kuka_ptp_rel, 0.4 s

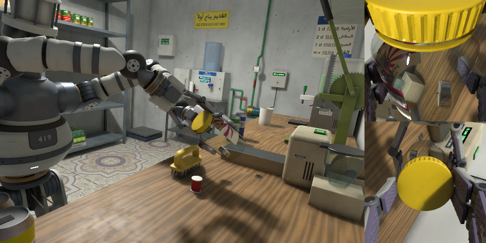R joints 128 -6 61 52 -45 -33 82, 568 168 208, 53 63 -57, 29 50 81, 67. L joints 138 41 29 95 -42 19 -71, 620 217 158, 90 -39 -20, -37 -44 -82, 83. Torso joints 443. Camera 867 -407 342, -51 83 -22, 84 54 8

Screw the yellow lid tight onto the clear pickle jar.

R: PTP_REL {A1 2.05, A2 -1.36, A3 -5.32, A4 0.11, A5 9.02, A6 2.15, A7 25.23}
R: GRIP(57.5)
L: GRIP(72.9)
